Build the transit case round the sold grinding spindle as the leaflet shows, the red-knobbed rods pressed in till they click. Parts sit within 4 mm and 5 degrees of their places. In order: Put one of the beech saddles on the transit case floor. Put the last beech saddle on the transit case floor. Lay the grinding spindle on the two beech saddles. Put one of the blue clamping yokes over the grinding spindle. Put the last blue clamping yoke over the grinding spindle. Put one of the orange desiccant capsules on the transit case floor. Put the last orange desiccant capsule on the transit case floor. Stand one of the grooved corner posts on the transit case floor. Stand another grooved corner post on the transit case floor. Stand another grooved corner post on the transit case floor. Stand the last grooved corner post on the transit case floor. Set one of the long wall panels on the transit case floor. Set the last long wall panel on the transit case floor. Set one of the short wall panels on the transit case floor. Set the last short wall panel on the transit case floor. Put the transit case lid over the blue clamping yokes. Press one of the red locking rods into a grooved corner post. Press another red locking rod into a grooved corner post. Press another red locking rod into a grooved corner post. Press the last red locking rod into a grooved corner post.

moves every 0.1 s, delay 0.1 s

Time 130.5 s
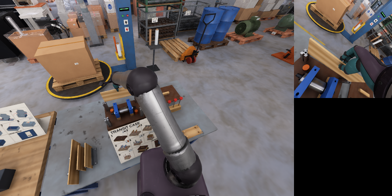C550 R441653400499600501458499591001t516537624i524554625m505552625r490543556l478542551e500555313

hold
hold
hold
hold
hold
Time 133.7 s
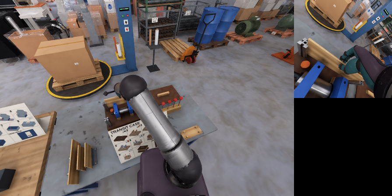C550 R441677400501600502459498591001t516537624i524554625m507553626r490543556l478542551e491566317

R501522499
R501512499
hold
hold
hold
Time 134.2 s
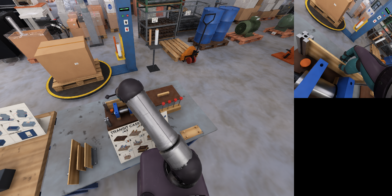C550 R441684400500600502459498591001t516537624i524554625m507553626r490543556l478542551e487572319

Rt500510497i499496499m499495498
R502498499t501500500i500500501m500499500
R502491499t500498500i500502500m500502500
R501481497500499500500t500496499i500504499m500504499
R496469491500497500500t499491499i501511499m500513499r500499502l500499501
R491461480500493500500t499487500i500514500m500516500r500497503l501497503
R482464464500488500500t499492500i499511500m500512500r500498506l501498506
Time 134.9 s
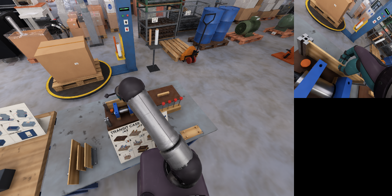C550 R441679399500600502458498591012t516532624i525559625m507559625r490542556l478542551e489569318

R475470450500482500500m500505500r500499504l500500504
R469480440500479500500r500500503l500500503
R467486436500477500500r500500502l500500502
R466491434499476500500r500500502
R465494433499476500500r500500502l500500502
